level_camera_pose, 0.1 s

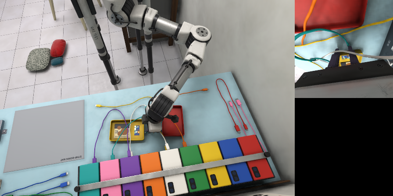R -32 768 229, -26 97 -4, 14 -1 -99, 27. Base. Camera 795, -4 90 44, 100 5 0
R492692307474597496514499401027 B500500500

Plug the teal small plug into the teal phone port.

R492693306474597496514499401028
